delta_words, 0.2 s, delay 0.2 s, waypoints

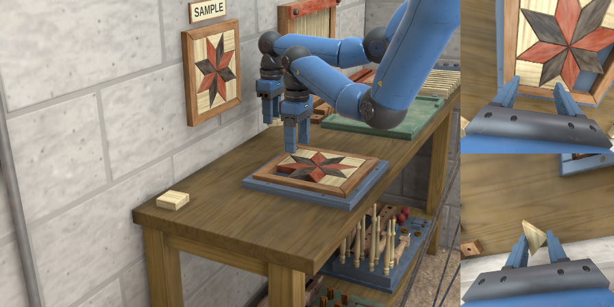R 106 508 1622, 0 100 0, -54 0 -84, 39. L 159 514 1399, 0 100 0, -53 0 -85, 70. Base. Camera 580, -1 36 93, 100 4 0

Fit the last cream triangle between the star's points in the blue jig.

R right 10 up 2 near 70 ccw 34 close 4 L left 61 up 1 near 40 tipaway 0 B500500500
